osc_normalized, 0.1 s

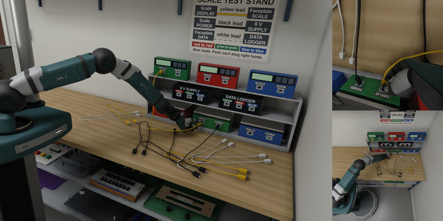R 519 661 59, 63 78 -3, -11 6 -99, 1, tips 15 37 124, 16 60 125, 7 45 62. Base. Camera 849 -455 584, -39 84 -37, 90 44 5

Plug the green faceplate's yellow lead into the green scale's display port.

[0.003, 0.003, -0.002, 0.000, 0.000, 0.000, 1.00, 0.000, 0.000, 0.000, 0.000, 0.000, 0.000, 0.000, 0.000, 0.000, 0.000, 0.000, 0.000]
